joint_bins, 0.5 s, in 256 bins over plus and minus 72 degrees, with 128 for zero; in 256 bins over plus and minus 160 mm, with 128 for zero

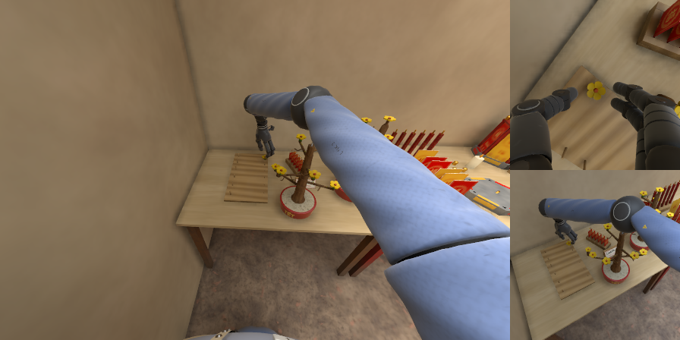R joints 96 -8 -138 35 -65 34 -77, 1057 -13 74, 8 -12 -99, -80 -60 1, 59, tips 0 -42 177, 15 40 178, -15 40 178. Torso joints 555. Base. Head 3 41. Camera 143 3 719, 75 4 -66, 5 -100 0

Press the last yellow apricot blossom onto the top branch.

127 128 127 127 129 128 128 67 128 138 128 128 118 128 128 118 128 128 128 128 128 128 128
